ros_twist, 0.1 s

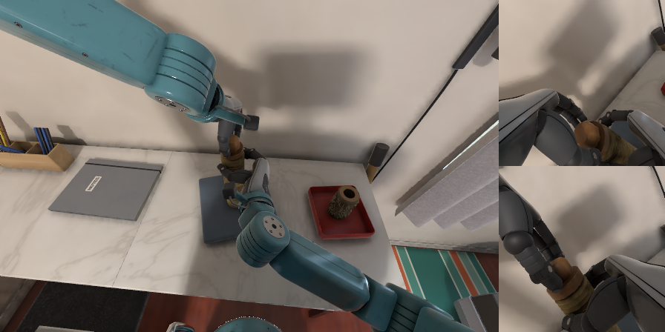R 485 76 204, 61 74 -29, 77 -64 -1, 46, tips 15 15 124, 21 76 125, 4 77 125. L 483 75 267, -1 0 -100, -99 15 1, 46, tips 15 -16 124, 21 -77 125, 4 -77 125. Base. Head 5 50. Camera 155 7 581, 64 5 -77, 8 -100 0

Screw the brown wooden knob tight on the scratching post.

right_twist: {linear: {x: 0.000, y: 0.000, z: 0.000}, angular: {x: 0.00, y: 0.00, z: 0.00}}
right_gripper: {position: 0.031}
right_thumb: {thumb_x: 0.000, thumb_y: 0.000, thumb_z: 0.000}
right_index: {index_x: 0.000, index_y: 0.000, index_z: 0.000}
right_middle: {middle_x: 0.000, middle_y: 0.000, middle_z: 0.000}
left_twist: {linear: {x: 0.005, y: 0.002, z: 0.002}, angular: {x: -0.01, y: -0.04, z: 2.24}}
left_gripper: {position: 0.046}
left_thumb: {thumb_x: 0.000, thumb_y: 0.000, thumb_z: 0.000}
left_index: {index_x: 0.000, index_y: 0.000, index_z: 0.000}
left_middle: {middle_x: 0.000, middle_y: 0.000, middle_z: 0.000}
cmd_vel: {linear: {x: 0.000, y: 0.000}, angular: {z: 0.00}}
head: {pan: 0.00, tilt: 0.00}
